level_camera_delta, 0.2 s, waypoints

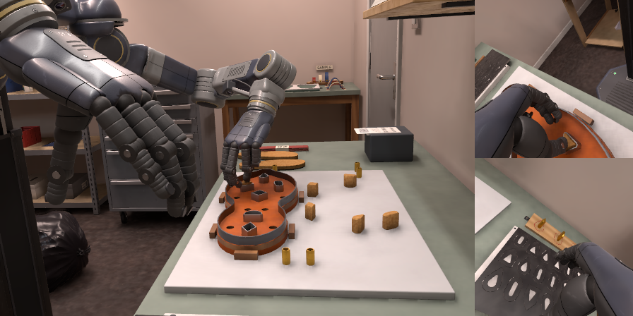R -106 116 366, 0 100 0, 98 0 -20, 96, tips 15 -12 123, 21 106 124, 4 106 125, -13 107 122, -28 104 102. L -8 269 897, -4 100 3, 56 -1 83, 27, tips 15 -26 125, 24 -67 125, 7 -67 125, -10 -41 66, -21 -39 60. Base. Camera 331, -1 24 97, 100 6 0

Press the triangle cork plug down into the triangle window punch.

R501500500500500500500 L500512500500500501498t500499500i500500500m500500500r500500500l500500500 B500500500
